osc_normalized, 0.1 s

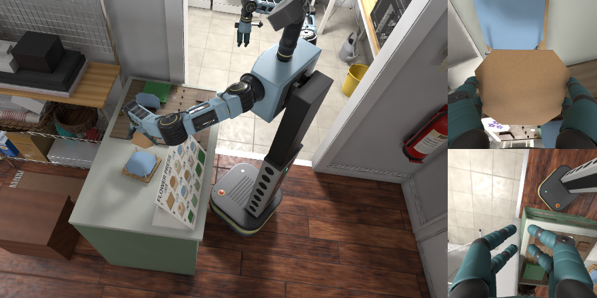R 418 -254 1146, 0 0 -100, -70 71 0, 16, tips 19 -16 131, 19 16 131, -19 16 131, -19 -16 131. L 441 438 947, 0 -16 -99, 96 29 -5, 112, tips 19 73 127, 19 -73 127, -19 -74 127, -19 73 127. Base. Camera -329 914 2142, 30 -47 -83, -76 -65 9

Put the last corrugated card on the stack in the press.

[0.000, 0.000, 0.000, 0.000, 0.000, 0.000, 0.71, 0.000, 0.000, 0.000, 0.000, 0.000, 0.000, 0.000, 0.000, 0.000, 0.000, 0.000, 0.000, -0.064, 0.095, -0.046, 0.043, 0.001, 0.022, -1.00, 0.000, 0.000, 0.000, 0.000, 0.000, 0.000, 0.000, 0.000, 0.000, 0.000, 0.000, 0.000, 0.000, 0.000, 0.000]
